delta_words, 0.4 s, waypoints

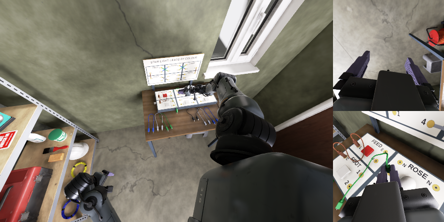R 127 783 720, -71 59 40, 50 0 87, 12. L -332 718 -8, 0 100 0, 36 0 93, 94. Base. Head -69 57. Camera 1669, 0 84 54, 100 0 0

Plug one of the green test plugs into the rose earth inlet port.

R down 14 near 1 close 12 L right 0 E500500
